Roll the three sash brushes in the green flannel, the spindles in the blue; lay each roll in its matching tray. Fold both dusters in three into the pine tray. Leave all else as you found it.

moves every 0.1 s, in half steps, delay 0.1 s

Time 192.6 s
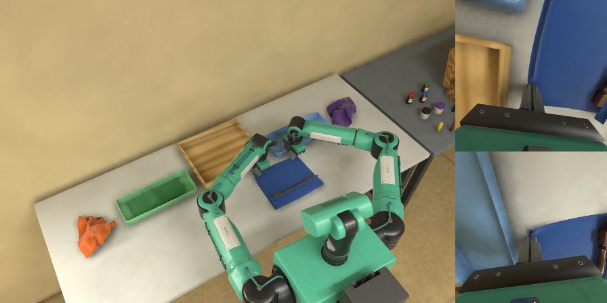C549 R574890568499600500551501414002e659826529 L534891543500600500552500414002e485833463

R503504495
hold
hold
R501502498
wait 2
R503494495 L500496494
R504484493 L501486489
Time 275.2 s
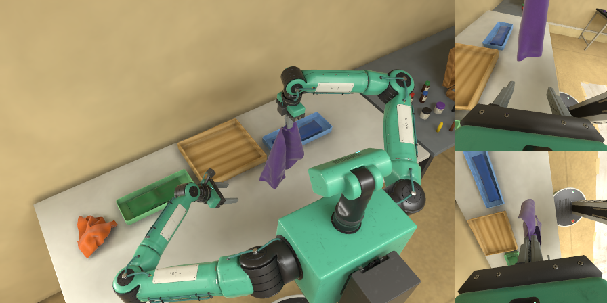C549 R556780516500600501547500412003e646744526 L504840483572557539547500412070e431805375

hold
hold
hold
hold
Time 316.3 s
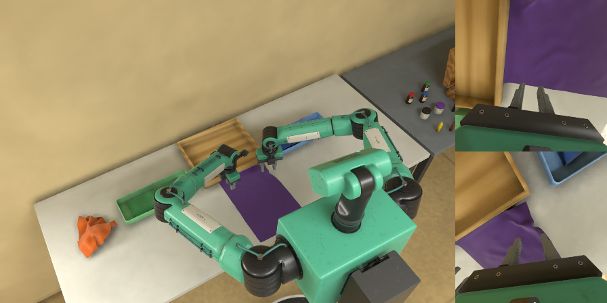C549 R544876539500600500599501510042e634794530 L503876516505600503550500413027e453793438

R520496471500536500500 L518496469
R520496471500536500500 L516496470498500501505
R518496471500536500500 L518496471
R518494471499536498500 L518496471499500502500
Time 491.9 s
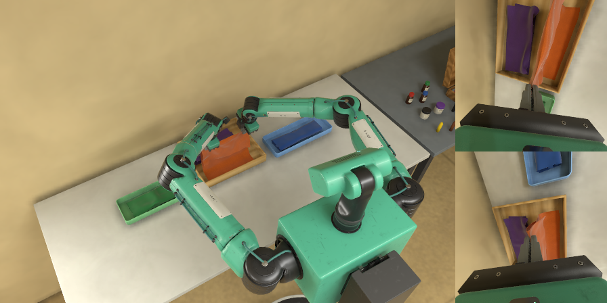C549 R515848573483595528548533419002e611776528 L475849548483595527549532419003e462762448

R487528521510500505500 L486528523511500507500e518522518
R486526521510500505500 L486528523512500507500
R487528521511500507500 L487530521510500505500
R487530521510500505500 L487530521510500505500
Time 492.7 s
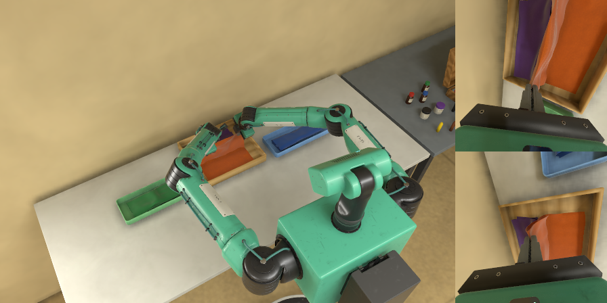C549 R510863582476588541545548425002e606785526 L469864558475588541545548425003e467772453

R513524481508500506500 L513522481508500506500e490524495
R518518471508500506500 L519518473508500506500
R520516469507500504500 L520518469508500506500
R520520469506500505500 L518520469507500504500
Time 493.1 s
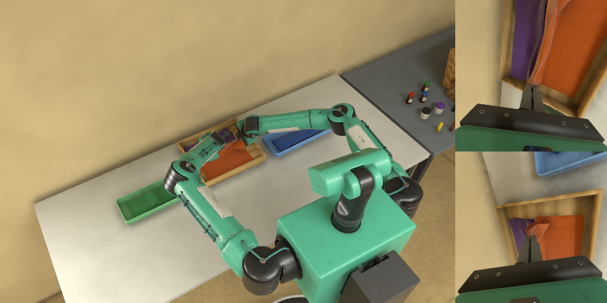C549 R512867577473585546544553427002e611785528 L472868553472585546543553427003e464773451

R520522469506500505500e509510503 L516520470505500503500e483530486
R518524469505500503500e515516502 L516522470505500503500
R518522469505500503500 L515524468506500505500
R518522469505500503500 L518522469506500505500
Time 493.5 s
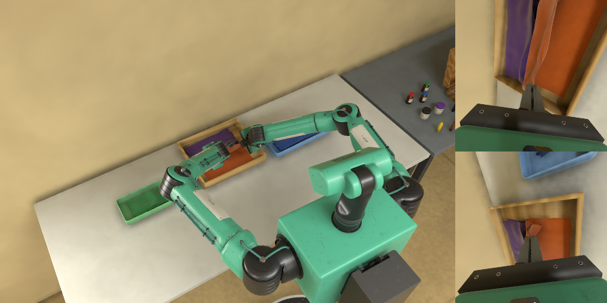C549 R516872571471582549542557429002e616787529 L476873547470582549542557429003e460778448

R518518469507500504500 L518518471507500504500
R518522469507500504500 L518520469507500502500
R515518474 L515516474505500503500
R511512480502500501500 L509510483503500503500e502508501
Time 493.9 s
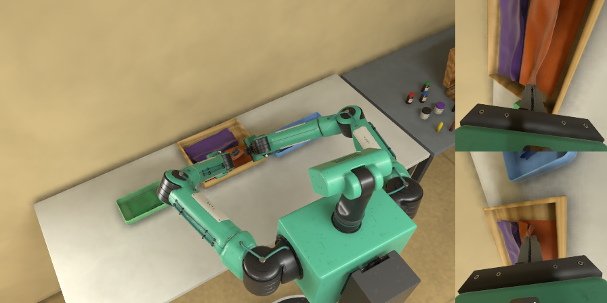C549 R520877565469579552541561432002e619790529 L480877541468579553541561432003e459780446

L505506490e506504505
hold
hold
L501498498
R501498498501500502510 L501498498500500500510
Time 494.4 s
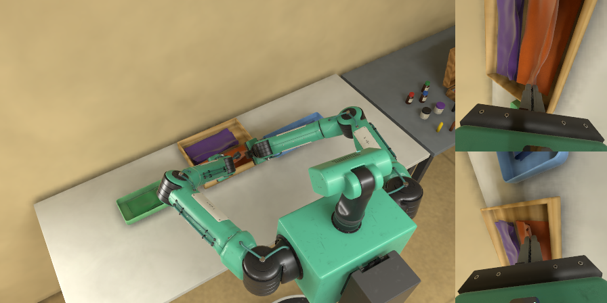C549 R520877565469579553540561432002e620790529 L480878541468579553540562432003e459780446

R501498498501500502504 L501498498500500500504
R503498497 L503498497500500500504
R503496497500500500505 L503496495
R505494494500498500512 L504496493500500500512
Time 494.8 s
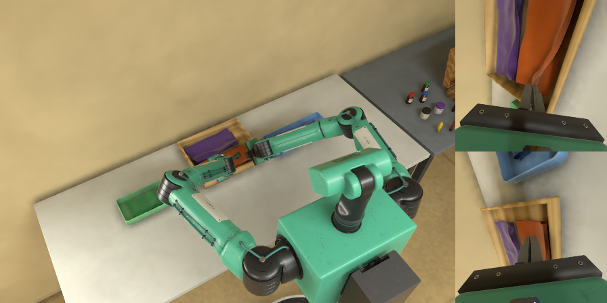C549 R520877564468579553540562432008e620790529 L480878541468579553540562432010e459780446

R507488489 L507488488
R510480484 L509480483
R514470477 L512470478
R517464472 L515464474
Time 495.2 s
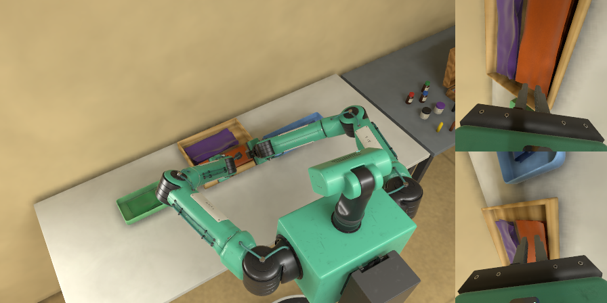C549 R522874562468579553540562433015e623788530 L482875538468579553540562432015e457777444

R517460472497500497500 L517458472497500497500
R515458473493500496500e503486503 L517458472492500494500e493464492
R516456476490502495500e506464505 L513456475490500495500e497460497
R516458476488500493500 L514456477488500493500
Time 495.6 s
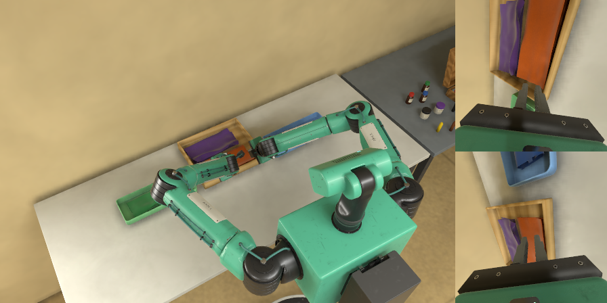C549 R525866557469581550542559431015e627782531 L485867533470581550542558430015e455770442

R514454477487500491500 L514456477487500491500
R513456475487500491500 L515456474487500491500
R514454477489500493500 L513456475488500493500
R514458477488500493500 L514456477488500493500
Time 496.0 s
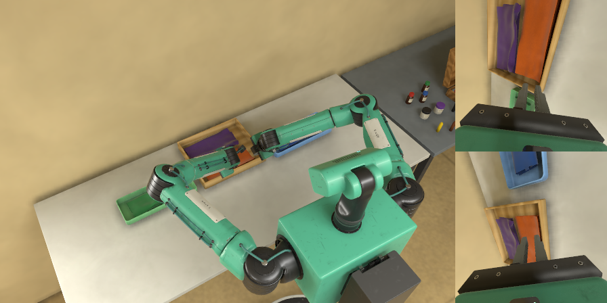C549 R528856552474587542545549425015e629774531 L488857527475588541545548425015e453762439

R513466479489500493500 L511464482490500495500
R508474485492500494500 L510474484493500496500
R504486493 L506486492497500497500
R501494496 Le502494501
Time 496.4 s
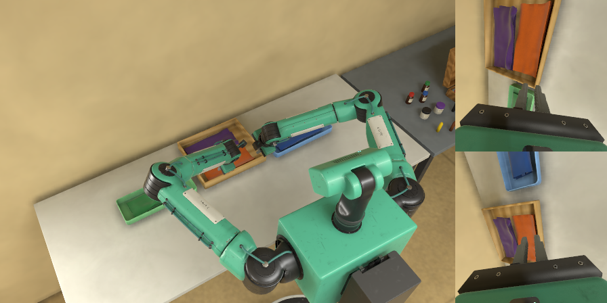C549 R530850549478590536547543423015e630771531 L490851525478591536547542422015e452759438

L499500498
R501498498
R506498498500500500508 L501498496500500500508
R521494494 L497494482498500501500
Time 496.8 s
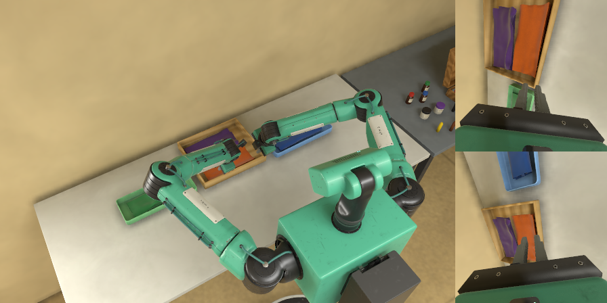C549 R530850549478590536547543423016e631771531 L490851525479591536547542422015e452758438

R540490488498502499514 L491488465498500499522
R568484481495504497500 L485482444495502497500
R584480474493502496514 L482478428493502496536
R594478471493502496500e577482493 L480478420493502496500
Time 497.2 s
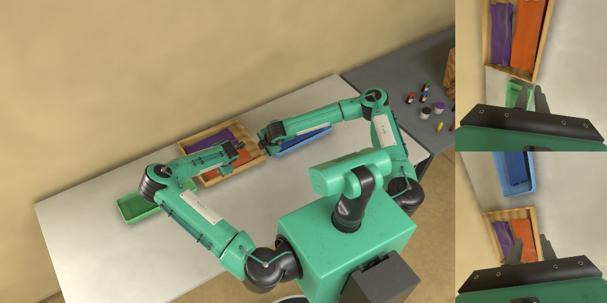C549 R543848545480592534546539421051e643768531 L487848514480592533547539420020e447755430

R594480473493502496514e578478489 L478478421493502496540
R594480473493504496500e583486485 L477478419493502496523
R594480473492504494513e582490481 L478478421493502496518
R592478474492502494500 L480478420493502496500e472484435
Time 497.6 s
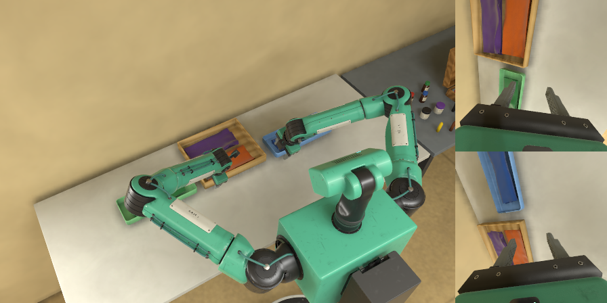C549 R563844540483594530546534418079e661765528 L482844498484594529546533418079e439752415

R594480473493502496514 L480478420493502496514e476486436
R592480474493502496500 L478478421493502496500
R590482474493502496507 L479480423493502498507
R573482480494502495500 L483482438493502498500
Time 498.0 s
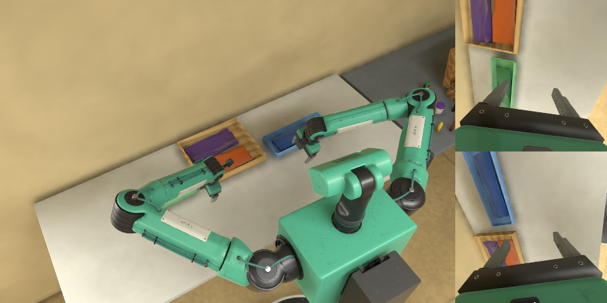C549 R580840536485596525546529416100e680764521 L478840483486596525546529416100e433749399

R554488484497502497500 L488488455e488510460
R527494492497502497500 L492494475498500499500e494512479
R510498497 Le496510493
R500498500
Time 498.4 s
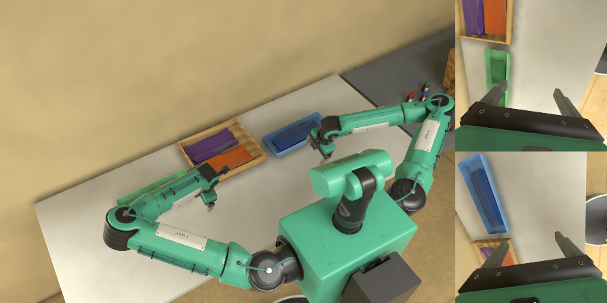C549 R590838533488597523545526415100e687764517 L476838475488597523546526415100e431751392

hold
hold
hold
L501496498
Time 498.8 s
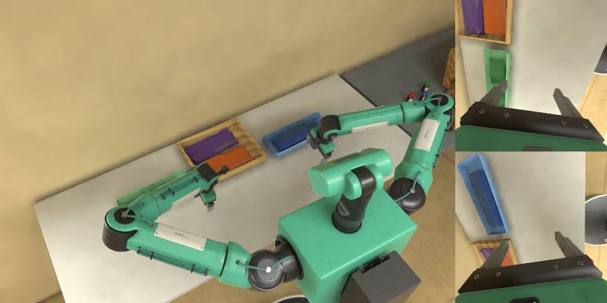C549 R590838533488597523545526415100e687764517 L476838475488597523546526415100e431751393

hold
L501498498
hold
hold
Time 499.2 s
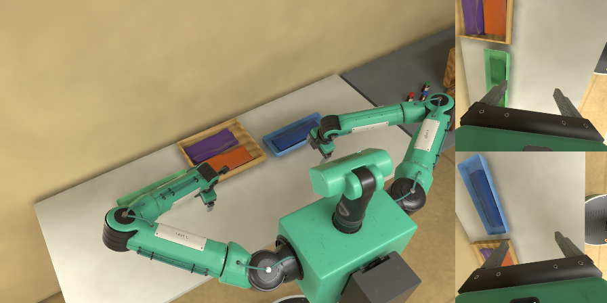C549 R589838533488597523545526415100e687764517 L476838475488597523546526415100e431751392

hold
hold
hold
hold
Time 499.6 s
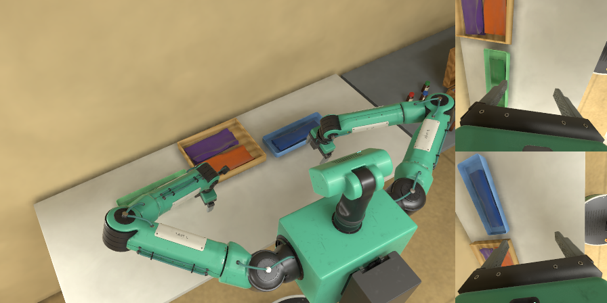C549 R589838533488597523545526415100e687764517 L476838475488597523546526415100e431751392

hold
hold
hold
hold
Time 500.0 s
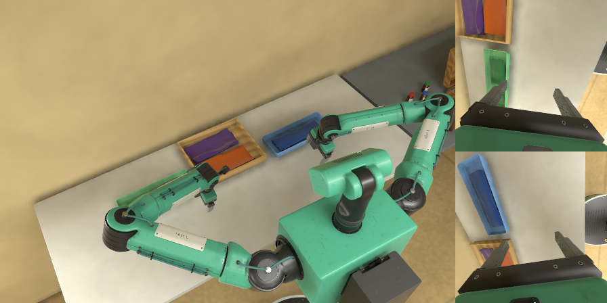C549 R589838533488597523545526415100e687764517 L476838475488597523546526415100e431751392

done
